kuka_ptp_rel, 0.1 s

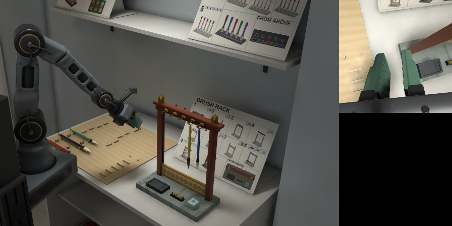R joints 44 0 142 -12 -8 -17, 356 -278 240, 54 -48 -70, -36 -87 32, 19. Torso joints 496. Base. Camera -915 -1003 986, 82 37 -43, 42 -91 2

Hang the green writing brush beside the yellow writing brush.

PTP_REL {A1 -2.70, A2 0.57, A3 -1.11, A4 0.74, A5 3.49, A6 -1.34}
